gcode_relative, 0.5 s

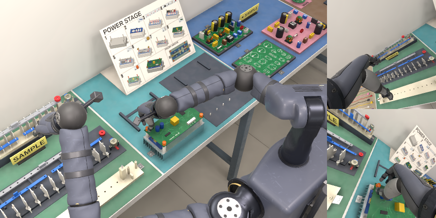R 575 79 108, 0 0 -100, 99 -13 0, 11, tips 15 28 124, 15 65 125, 6 44 75, -10 40 66, -21 39 59. L 540 420 353, 0 0 -100, -99 -17 0, 96, tips 15 12 123, 21 -106 124, 4 -106 125, -13 -107 122, -28 -104 102. Base. Camera -208 688 1333, 49 -44 -75, -65 -76 1

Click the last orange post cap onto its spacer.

T1 G91 G1 X0.0 Y-0.3 Z-5.1 A0.0 B0.0 C0.0 S10.0
T1 M100 (thumb) 0.0 2.5 0.0
T1 M100 (index) 0.4 -2.4 -0.1
